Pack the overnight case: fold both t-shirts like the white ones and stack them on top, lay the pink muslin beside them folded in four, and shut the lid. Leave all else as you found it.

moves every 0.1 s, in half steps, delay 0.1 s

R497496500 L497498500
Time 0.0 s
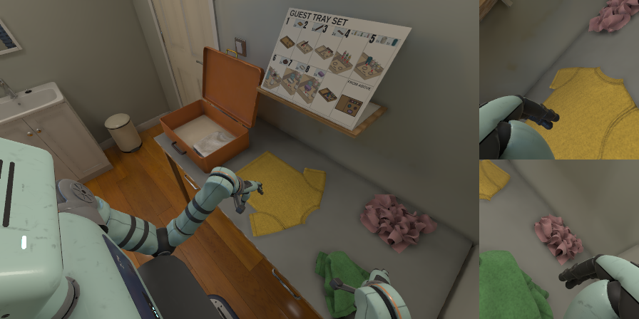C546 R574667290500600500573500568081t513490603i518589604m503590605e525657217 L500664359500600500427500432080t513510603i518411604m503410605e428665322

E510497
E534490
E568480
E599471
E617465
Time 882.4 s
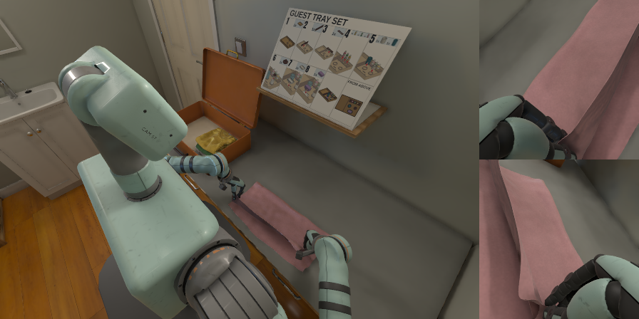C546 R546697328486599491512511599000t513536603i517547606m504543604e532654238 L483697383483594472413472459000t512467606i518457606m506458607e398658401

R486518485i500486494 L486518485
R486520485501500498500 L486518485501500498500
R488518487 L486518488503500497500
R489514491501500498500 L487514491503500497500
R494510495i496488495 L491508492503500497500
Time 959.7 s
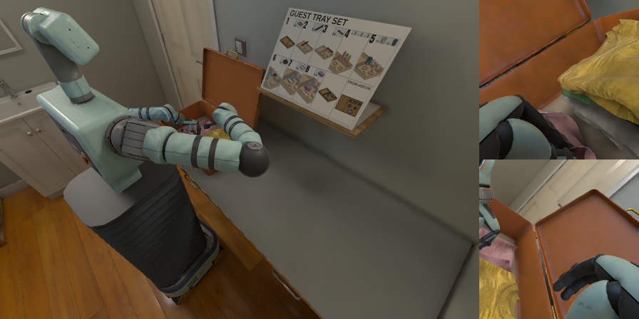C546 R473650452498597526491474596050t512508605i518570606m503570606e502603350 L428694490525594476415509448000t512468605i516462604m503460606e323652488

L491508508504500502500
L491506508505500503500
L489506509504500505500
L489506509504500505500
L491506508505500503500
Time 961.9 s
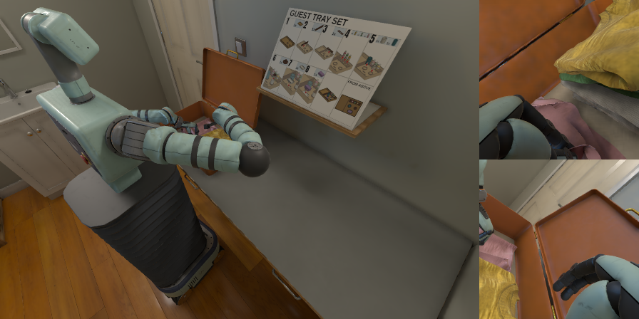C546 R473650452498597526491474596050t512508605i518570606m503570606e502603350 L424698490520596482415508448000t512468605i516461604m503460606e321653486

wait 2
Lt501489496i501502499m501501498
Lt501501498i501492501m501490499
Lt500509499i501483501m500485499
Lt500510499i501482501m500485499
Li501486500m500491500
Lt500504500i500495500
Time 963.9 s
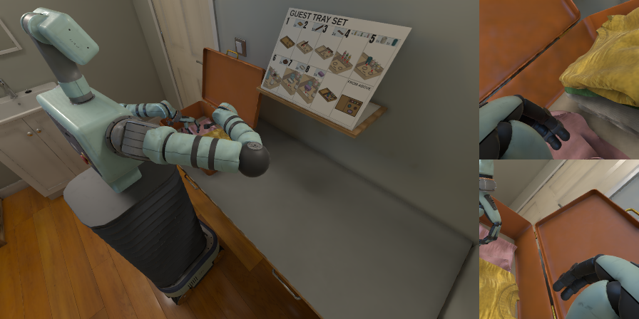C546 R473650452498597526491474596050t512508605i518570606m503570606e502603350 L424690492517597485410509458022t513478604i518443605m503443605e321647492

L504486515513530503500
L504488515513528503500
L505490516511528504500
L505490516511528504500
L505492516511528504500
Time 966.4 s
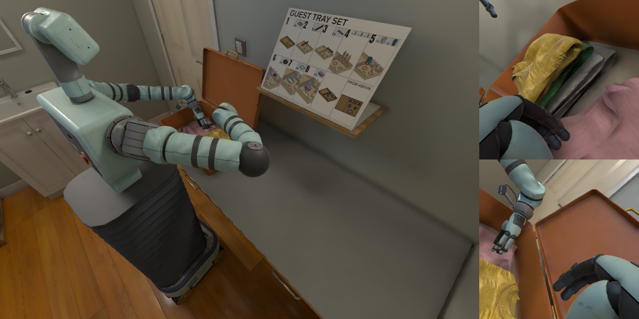C546 R473650452498597526491474596050t512508605i518570606m503570606e502603350 L432693507505600494432507573022t513478604i518443605m503443605e350632504

L499506498
L500510497503500500500
L500514497
L499514496
L499514496501500502500
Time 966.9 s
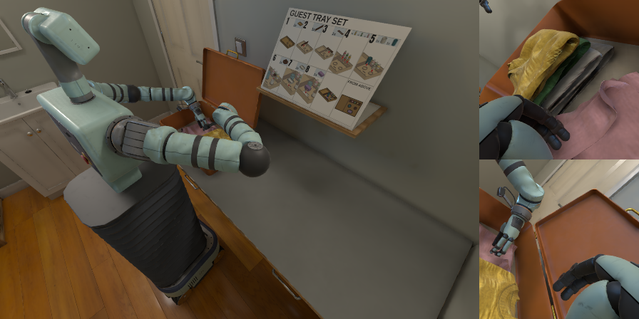C546 R473650452498597526491474596050t512508605i518570606m503570606e502603350 L432696507504600496432506573022t513478604i518443605m503443605e352633503

L500510497
L500506497
L499502498
hold
hold
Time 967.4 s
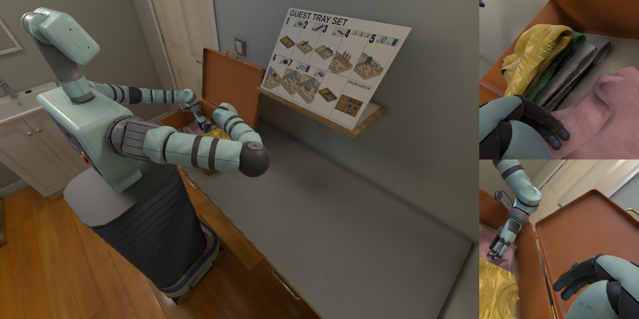C546 R473650452498597526491474596050t512508605i518570606m503570606e502603350 L432699507503600496432505573022t513478604i518443605m503443605e353635501

hold
L499498498
L500500497
L499502498
L497502497
L497500497
L497500500
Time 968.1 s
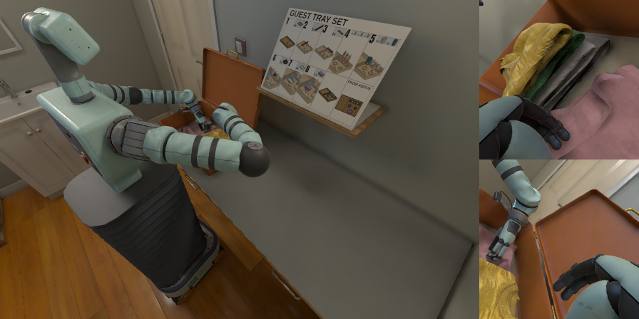C546 R473650452498597526491474596050t512508605i518570606m503570606e502603350 L433700506503600496432505573022t513478604i518443605m503443605e353635501

L497502500
L499502498
L499502498
L497502500
L497502500
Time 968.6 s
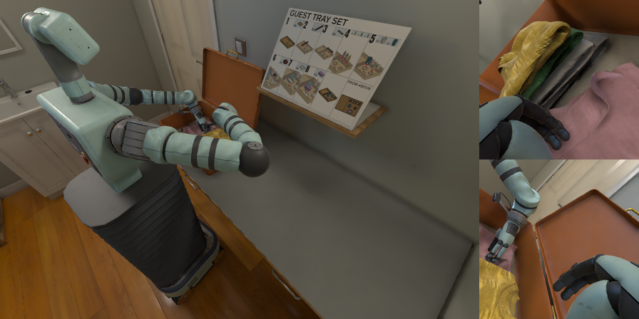C546 R473650452498597526491474596050t512508605i518570606m503570606e502603350 L433701506503600496432505573022t513478604i518443605m503443605e354636500

hold
L499500498
L499502498
L497502500
L497502500
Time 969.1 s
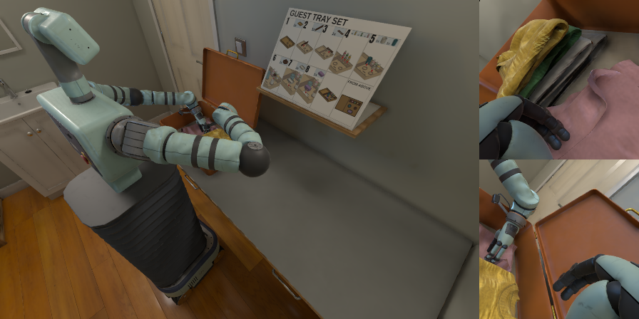C546 R473650452498597526491474596050t512508605i518570606m503570606e502603350 L433702506503600496432505573022t513478604i518443605m503443605e354636500

hold
hold
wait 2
L496498498502498499500m500500501
L496500498t500502501i500498500m500498501
Lm500497501
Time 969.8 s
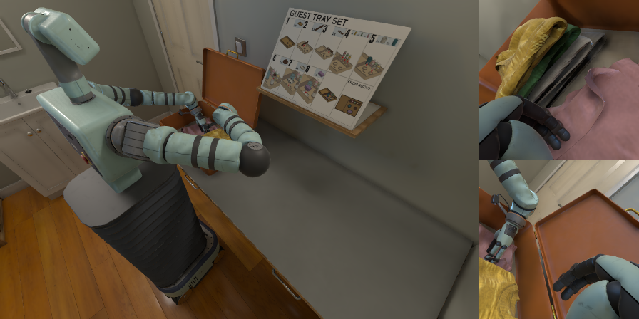C546 R473650452498597526491474596050t512508605i518570606m503570606e502603350 L432703506504600497432505573022t512478604i518443605m503443605e354636500

Lt501504500i500497500m501496500
Lt501506500i500497500m501494500
Lt501507500
Lm500495501
Lt501508501i500498500m500495501
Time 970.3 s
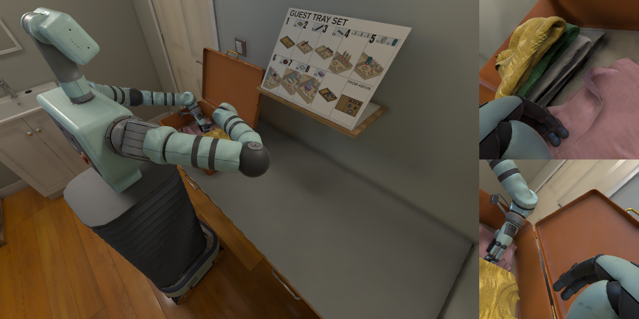C546 R473650452498597526491474596050t512508605i518570606m503570606e502603350 L432703506504600497431505573029t513481604i518439605m504439605e354637500

Lt500508501i500497500m499494501
Lt500508500
Lm499495500
Lt500508500i500498500m500494500
Lt500507500i500497500m500494500
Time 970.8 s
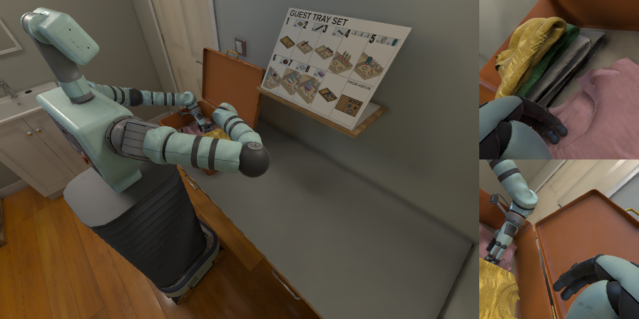C546 R473650452498597526491474596050t512508605i518570606m503570606e502603350 L432703506504600497431505573038t513487604i518437605m503435605e354636500

L499500498t500508500i500496500m500493501
Lt500509500i500496500m500493501
Lt501509500i500497500m500493501
Lt501509500i500497500m500494500
Lt501509499i500496500m500494500
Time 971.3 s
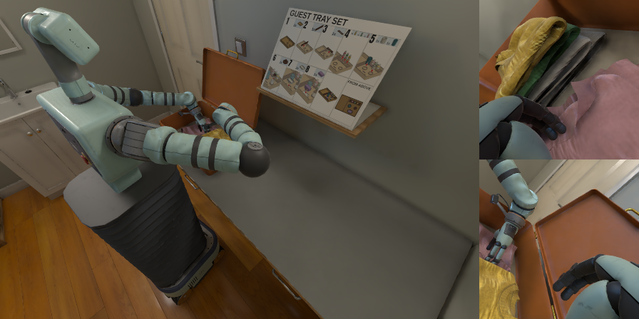C546 R473650452498596526491474596050t512508605i518570606m503570606e502603350 L432703506504600497431505573049t513492604i518432605m503428605e354637500

Lt501510499i500496500m500494500
Lt500508499
Lt500503500i500501500
Lt500492501i500505500m500503500
Lt500485501i500509500m500506500
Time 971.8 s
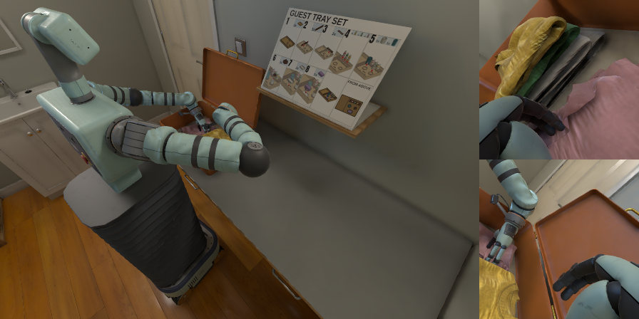C546 R473650452498596526491474596050t512508605i518570606m503570606e502603350 L432703506504600497431505573059t513498604i518429605m503422605e354637500

Lt500483500i500509500m500507500
Lt500485499i500507499m500506499
Lt500490499i500505499m500505499
Li500504499m500506499
Lt500498500i500502500m500505500
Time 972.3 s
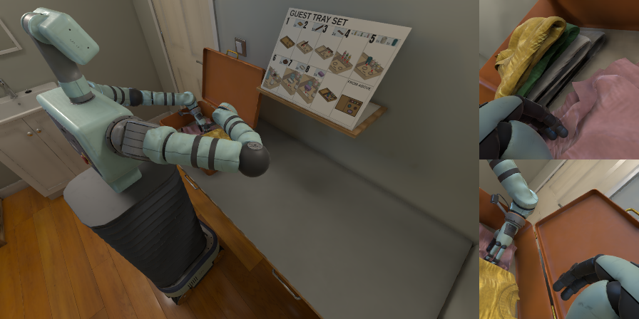C546 R473650452498597526491474596050t512508605i518570606m503570606e502603350 L432703506504600497431505573035t513483604i518439605m504430604e354636500

hold
Lt500499500m500502501
Lt500501500
Lm500502500
hold
Lm500501500
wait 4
L499500498t500502501i500499501m500499501
L500500497498502501500t500509501i500490502m500492501
L502502496t500521501i500479502m500482501
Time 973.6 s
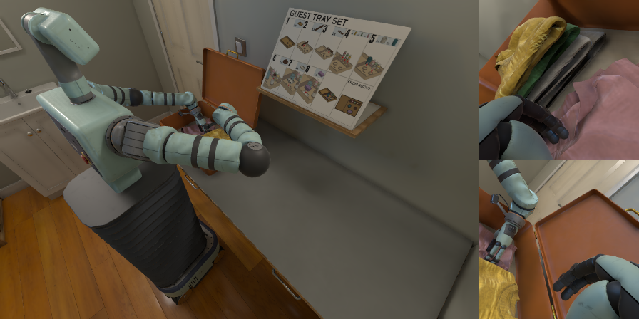C546 R473650452498597526491474596050t512508605i518570606m503570606e502603350 L432703506504600497431505573033t513483604i518440605m504435605e354637500

Lt500526499i500476500m500477500
L499504498t500525496i500479496m500480498
L497504500500500500500t500520495m500489499
L497502500t500515495i500494498m500496499
L497500497500500500500t500510496i500497499m500501500
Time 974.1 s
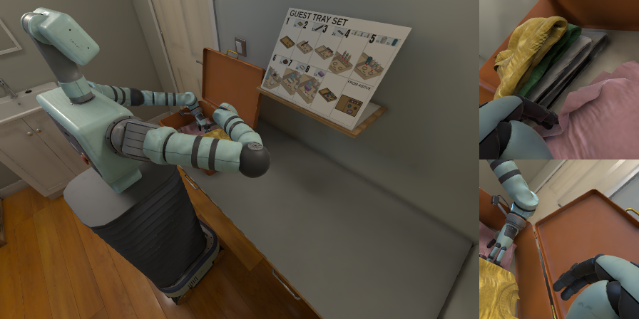C546 R473650452498596526491474596050t512508605i518570606m503570606e502603350 L433703505503600497432504573080t513509603i518414605m504410605e355637500

L499498496
L499498496t500501499
L499498496t500494502
L502496496501500502500t500492503
L502496496t500493503
